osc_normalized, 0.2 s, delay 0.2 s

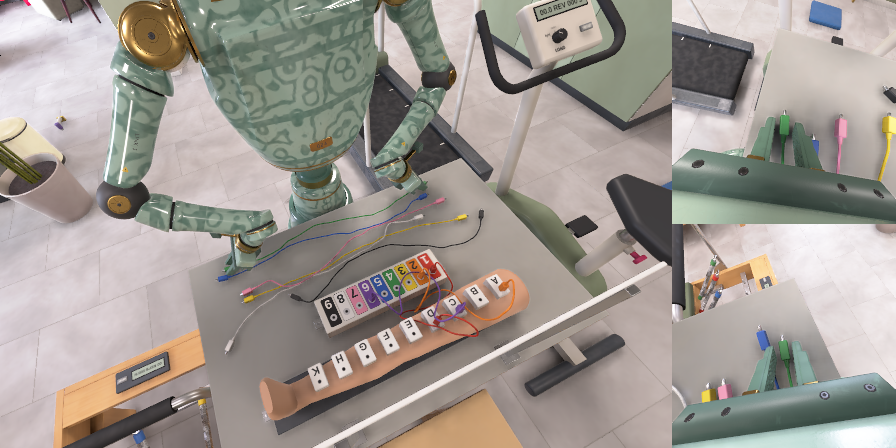R 207 -349 19, -10 -63 -77, -99 14 1, 23. L 194 293 16, 0 64 -77, 100 0 0, 25. Base. Camera 716 -163 825, -52 15 -84, 40 91 -9

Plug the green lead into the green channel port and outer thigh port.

[0.000, 0.000, 0.000, 0.000, 0.000, 0.000, 1.00, 0.000, 0.000, 0.000, 0.000, 0.000, 0.000, 1.00, 0.000, 0.000, 0.000]
